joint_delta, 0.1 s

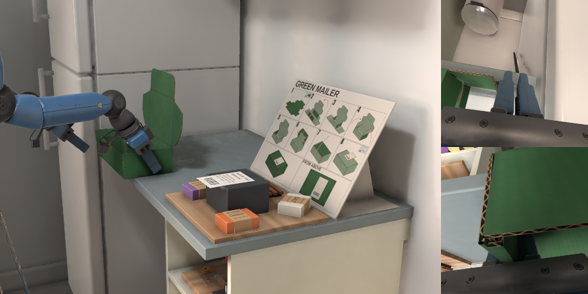R joints -18 3 85 -11 -60 19, 546 -102 865, 51 -1 -86, -3 100 -3, 14. L joints 4 -26 103 4 -32 -5, 415 229 857, 71 1 -70, -1 100 0, 10. Torso joints 798. Base. Camera 59 -1571 1350, 41 87 -27, 90 -43 0

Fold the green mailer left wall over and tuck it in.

R492498482472518519493 L496542420499536503500 B500500500
